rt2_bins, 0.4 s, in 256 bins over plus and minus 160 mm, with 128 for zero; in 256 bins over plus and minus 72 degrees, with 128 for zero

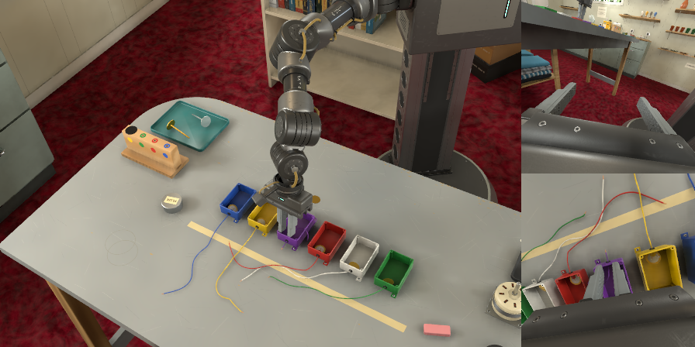R 630 -583 902, 19 -9 -98, -67 -74 -6, 17. L 474 138 744, -14 -98 -13, -99 14 -3, 110. Camera 1514 -609 2062, -68 -2 -73, 7 99 -8

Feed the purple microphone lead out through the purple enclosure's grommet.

0 140 118 127 115 112 136 216 128 128 128 128 128 128 0
